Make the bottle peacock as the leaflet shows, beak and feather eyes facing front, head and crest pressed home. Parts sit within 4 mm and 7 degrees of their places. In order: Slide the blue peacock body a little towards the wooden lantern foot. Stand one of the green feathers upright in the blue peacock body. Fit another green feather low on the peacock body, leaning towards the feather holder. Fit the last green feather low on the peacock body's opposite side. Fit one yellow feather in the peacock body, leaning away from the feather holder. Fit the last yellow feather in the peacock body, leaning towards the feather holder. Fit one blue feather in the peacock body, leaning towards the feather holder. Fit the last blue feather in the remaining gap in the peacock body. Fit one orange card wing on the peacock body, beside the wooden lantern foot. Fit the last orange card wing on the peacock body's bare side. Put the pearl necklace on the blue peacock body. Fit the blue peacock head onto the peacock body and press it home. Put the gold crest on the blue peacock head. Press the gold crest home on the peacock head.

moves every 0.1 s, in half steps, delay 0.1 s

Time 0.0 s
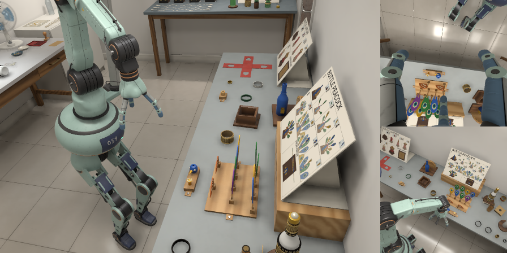C536 R442651481500600500557500582142t500418647i571541647m429541647e389552540

hold
R500494500
R500478500e500480500
R502460498e500460500
R504452496e500450500
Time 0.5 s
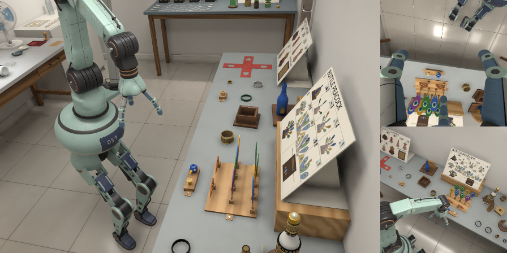C536 R442647481500600500557500582142t500418647i571541647m429541647e388550540

R502458498500500500500e500452498
R498466502e502452496
Re504468496
hold
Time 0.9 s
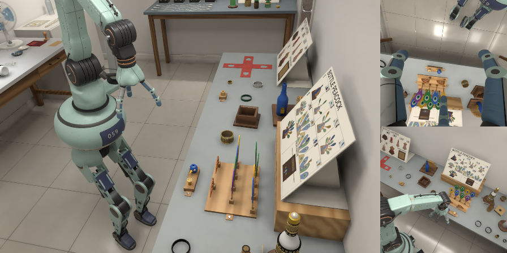C536 R442639481501600500557500582142t500418647i571541647m429541647e389538540

R498504502
R496496504500500500500
hold
hold
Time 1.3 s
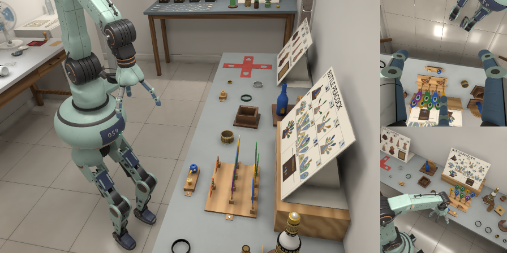C536 R442639482500600500557500582142t500418647i571541647m429541647e389538540

R502500498 B502501501
B505505504
B510510508
B516515512
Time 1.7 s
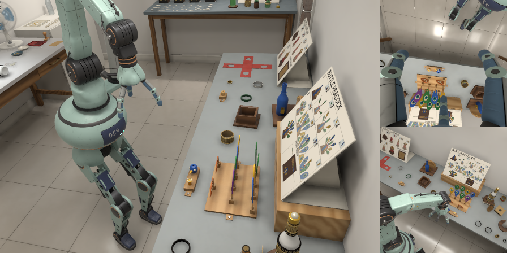C536 R445639482500600500556500583142t500418647i571541647m429541647e392538540

B521519515
B525523519
B529527522
B533531525
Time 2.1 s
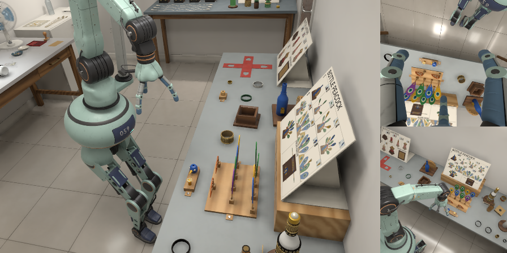C536 R462639488500600500552500586142t500418647i571541647m429541647e406538543

B536534527
B538535529
B539537530
B541538532
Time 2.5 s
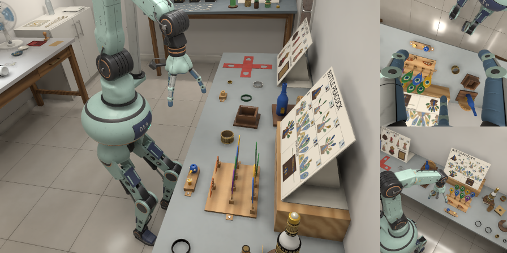C536 R486639497500600500545500589142t500418647i571541647m429541647e422538547

B541539532
B541539532
B540538530
B538536529
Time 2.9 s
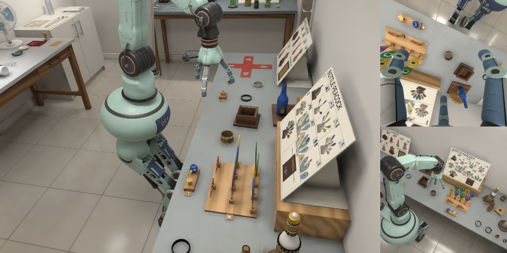C536 R514639512500600500537500593142t500418647i571541647m429541647e446538555

B536534527
B533530525
B530528523
B525524520
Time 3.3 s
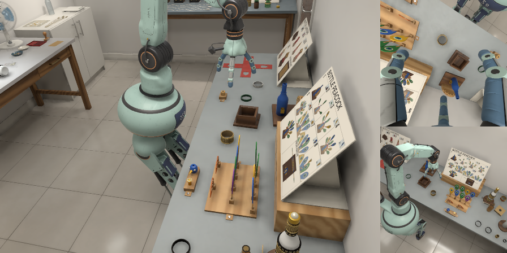C536 R537639526500600500529500596142t500418647i571541647m429541647e466538564

B521520516
B517515513
B512511509
B507506505
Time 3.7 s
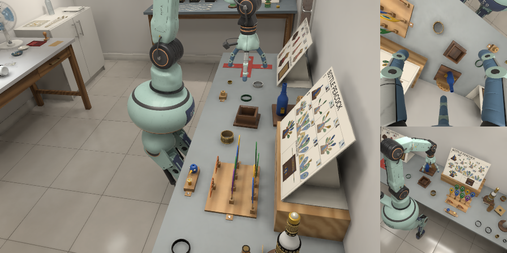C536 R549639535500600500525500597142t500418647i571541647m429541647e478538570

hold
hold
hold
hold
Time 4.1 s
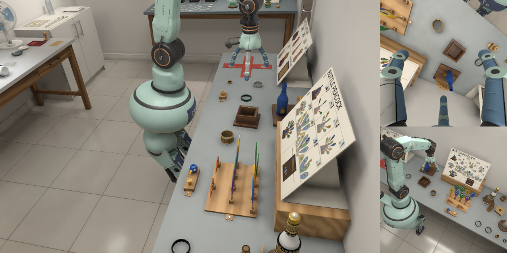C536 R550639536500600500524500597142t500418647i571541647m429541647e480538571

hold
R514506502t500511500i491495500m509495500
R528514503500502500500t500512500i490494500m510494500
R544520503500512500500t500511500i491495500m509495500
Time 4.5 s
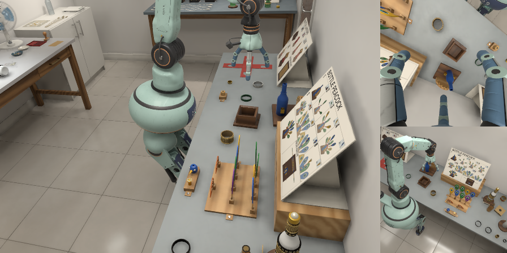C536 R553640536500600500525500597130t500427647i563536647m437536647e483539570

R556524506500522500500t500507499i491495499m509495499
R564528506500530500500t500506500i491495500m509495500
R566530506500534500500t500505500i491495500m509495500
R568530508500538498500t500506500i490494500m510494500
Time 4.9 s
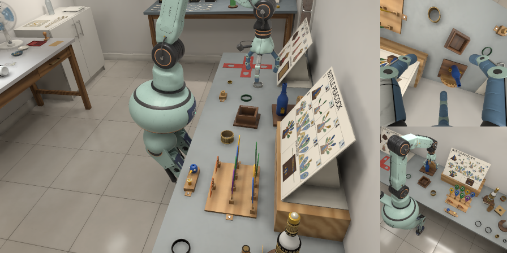C536 R566646537499600500544500590109t500436647i553531647m447530647e495542566

R572532508500538498500t500507500i490494500m510494500
R572532508500538498500t500508500i490494500m510494500
R572534510500540500500t500508500i490494500m510494500
R570534510500540498500t500508500i490494500m510494500
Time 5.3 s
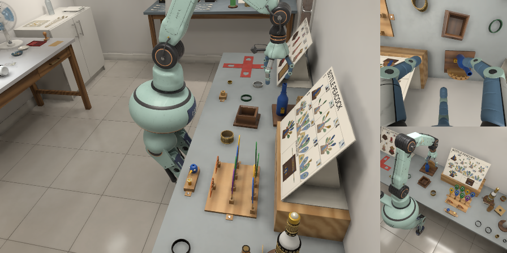C536 R582653539499600500568501573084t500445647i541524647m459523647e509548562

R570534510500538498500t500508500i490494500m511494500
R570534510500538498500t500508500i491495500m509495500
R568536512500538498500t500511500i495497500m505497500
R564536512500540498500t500512500i496498500m503498500
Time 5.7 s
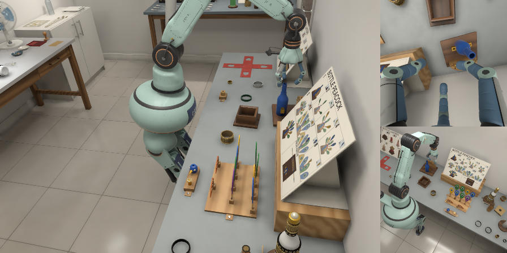C536 R597661542500600500586500550061t500456647i531517647m470517647e523557561

R562534512500540498500t500508500i499499500
R560534514500538500500t500507498i489494496m511494496
R556534516500538500500t500504500i499500500m501500500
R549534518500538498500t500508498i491495497m509495497
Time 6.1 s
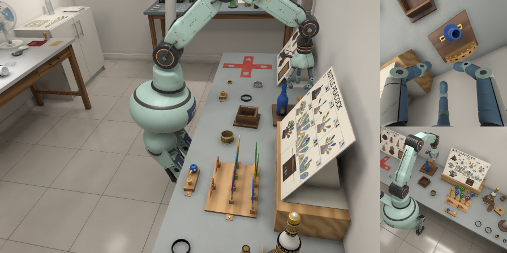C536 R608668544499600500596501526045t500465646i525514645m475514645e531564561

R545534519500538498500t500501501i504503502m495503502
R537532521500538498500i504502501m496502501
R531530523500536498500
R521524523500530498500
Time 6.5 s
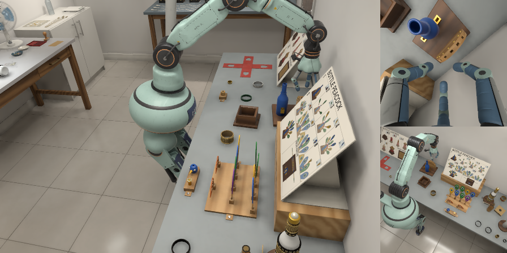C536 R618676549500600500600500495048t500467647i527516646m473516646e541575562

R515522522500524500500
R509522522500516500500
R507518522
R504512516500502500500
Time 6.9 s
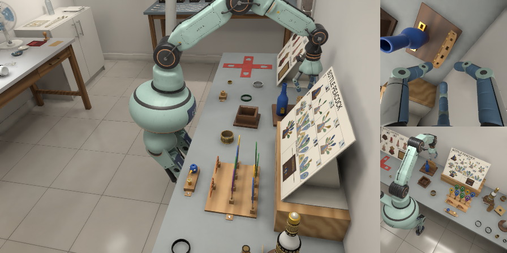C536 R621680553500600500598500482049t500467647i528516646m472516647e543578564

hold
hold
hold
hold
R500522502
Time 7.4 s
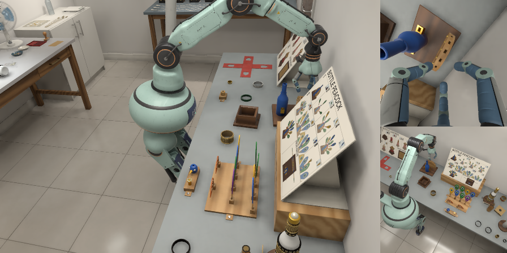C536 R621681555499600500598501482049t500467647i528516646m472516647e544579564

R498546506
R498556508
R498552508
R498544504500502498500
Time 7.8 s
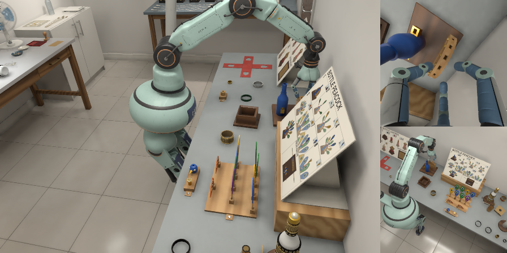C536 R621690556499600500598501482049t500467647i528516646m472516647e546582565

R498536502t500505500i496498500m504498500
R498520500500500500500t500506498i493496498m507496498
R498506500t500504500i497498500m503498500
R498500500t500507498i492495497m508495497
